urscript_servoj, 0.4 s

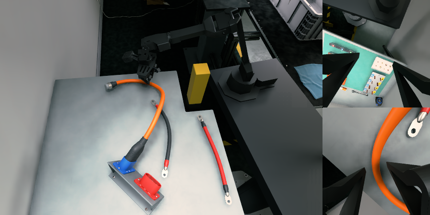R joints -12 27 80 3 75 19, 518 -557 46, -4 5 -100, 53 85 3, 42. L joints 0 -19 89 -1 110 2, 301 471 300, 0 1 -100, -3 100 1, 66. Camera 651 110 835, -16 -53 -84, -97 25 2
servoj([-0.2075, 0.4732, 1.4031, 0.0452, 1.3120, 0.3341]) # right
rq_move(94) # right
servoj([0.0059, -0.3330, 1.5602, -0.0109, 1.9146, 0.0270]) # left
rq_move(0) # left

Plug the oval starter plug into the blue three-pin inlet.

servoj([-0.2221, 0.3937, 1.2740, 0.0467, 1.4889, 0.6265]) # right
